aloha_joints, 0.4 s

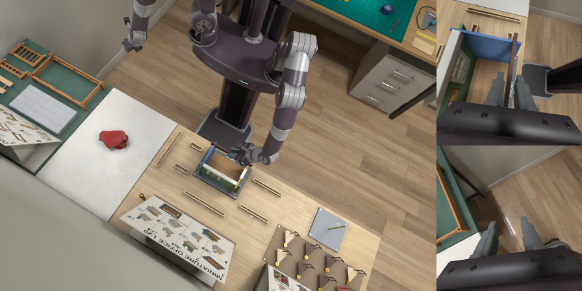R joints 58 2 81 81 -103 25 -30, 170 -536 214, -17 -51 -85, -95 32 -1, 43. L joints 21 29 74 57 51 49 25, 384 171 161, 0 -63 -78, -100 0 0, 22. Torso joints 887. Base. Camera 846 236 1329, -37 -11 -92, -49 87 9
[0.363, 0.508, 1.294, 0.998, 0.894, 0.857, 0.431, 0.24, 1.014, 0.035, 1.407, 1.419, -1.801, 0.432, -0.517, 0.46, 0.887, 0.000, 0.000, 0.000]

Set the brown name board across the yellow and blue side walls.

[0.374, 0.486, 1.286, 1.016, 0.875, 0.868, 0.443, 0.30, 1.014, 0.035, 1.407, 1.419, -1.802, 0.432, -0.516, 0.46, 0.887, 0.000, 0.000, 0.000]
